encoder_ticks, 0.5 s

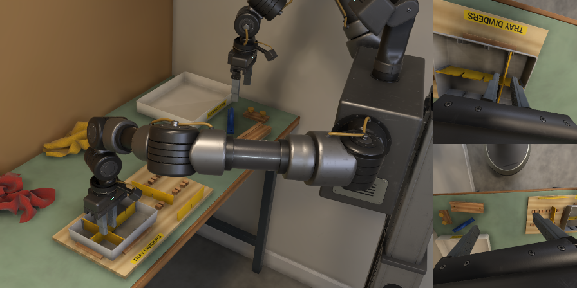R joints 145 13 -130 119 -43 36 -168, 436 -129 308, 0 0 -100, 0 100 0, 110. L joints 95 28 -116 64 -70 15 117, 634 333 72, 0 0 -100, 18 98 0, 24. Torso joints 800. Camera 79 1191 990, 26 -80 -54, -94 -34 6
3695,2191,564,3399,1557,2455,135,110,3132,2363,725,2774,1249,2214,3379,24,800

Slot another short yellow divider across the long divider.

3693,2191,564,3401,1558,2451,136,110,3183,2367,716,2970,1264,2182,3284,26,801
